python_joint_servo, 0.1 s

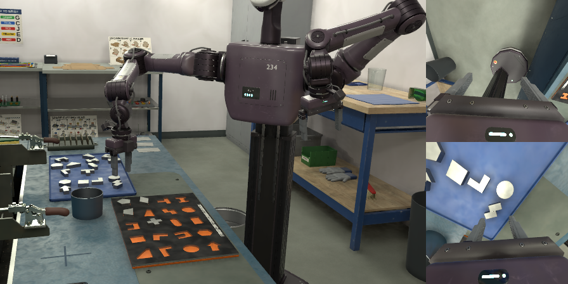R joints 99 96 -115 115 -76 -8 33, 325 -437 64, 0 0 -100, -97 24 0, 53. L joints 165 46 -142 141 -73 51 -154, 267 235 281, -25 8 -96, 64 -73 -23, 110. Torso joints 680. Base. Camera 1763 434 621, -91 -34 -26, -36 93 4
right.servo_j([1.728, 1.669, -2.004, 2.014, -1.322, -0.133, 0.575])
right.gripper.move(0.053)
left.servo_j([2.888, 0.800, -2.477, 2.455, -1.266, 0.883, -2.689])
left.gripper.move(0.110)
torso.move(0.680)
base.move(0.000, 0.000, 0.000)

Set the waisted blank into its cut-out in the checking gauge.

right.servo_j([1.706, 1.816, -1.963, 1.986, -1.340, -0.134, 0.474])
left.servo_j([2.888, 0.798, -2.477, 2.455, -1.265, 0.882, -2.689])
